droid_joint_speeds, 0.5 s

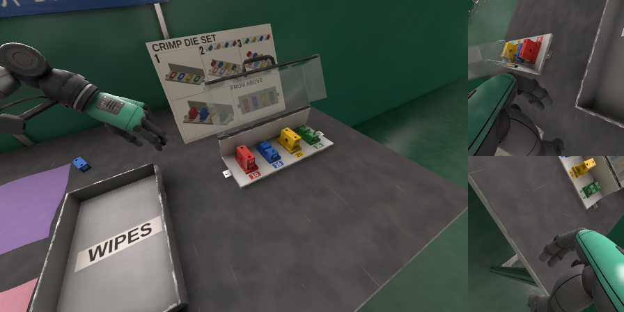R joints 84 104 -48 121 115 -82 -40, 399 -382 115, -5 -27 -96, 50 83 -25, 47, tips 15 16 124, 24 78 126, 6 78 125, -10 40 66, -22 39 59. L joints 87 89 -58 111 123 -74 -74, 479 317 85, 26 0 -97, -2 100 0, 48, tips 15 -16 124, 23 -78 125, 6 -78 125, -10 -40 66, -22 -39 59. Torso joints 112. Base. Head 12 28. Camera 224 19 340, 68 18 -71, 20 -98 -6

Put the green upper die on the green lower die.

[0.00, 0.00, 0.00, 0.00, 0.00, 0.00, 0.00, 0.51, 0.000, 0.000, 0.000, 0.000, 0.000, 0.000, 0.000, 0.000, 0.000, 0.000, 0.000, 0.000, 0.000, 0.000, 0.000, 0.20, -0.37, -0.15, -0.82, -0.15, -0.23, -0.24, 0.50, 0.000, 0.000, 0.000, 0.000, 0.000, 0.000, 0.000, 0.000, 0.000, 0.000, 0.000, 0.000, 0.000, 0.000, 0.000, -0.001, 0.000, 0.000, 0.000, 0.00, 0.00]
